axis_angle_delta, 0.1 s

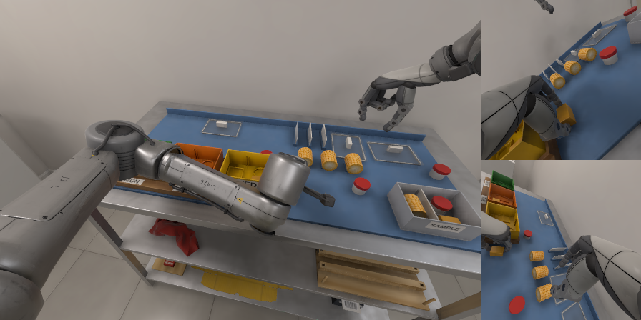R 584 -336 215, 0 0 -100, 82 57 0, 27, tips 14 21 134, 16 81 135, 7 47 80, -11 43 71. L 519 -148 37, 17 -6 -98, -91 37 -18, 21, tips 14 -24 134, 17 -75 136, 7 -47 73, -11 -44 65. Base. Head 0 42. Camera 139 -3 487, 74 0 -67, 0 -100 0

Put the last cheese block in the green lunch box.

right position: 0.0 0.0 0.0; thumb: 0.0 -0.1 0.0; middle: 0.0 0.0 -0.1; ring: 0.0 0.0 -0.1
left position: 0.0 0.0 1.2; gripper: 0.6; thumb: 0.0 -0.8 -0.2; index: 0.1 0.8 -0.1; middle: 0.0 0.0 -0.3; ring: 0.0 -0.1 -0.3
base: 0.0 0.0 0.0
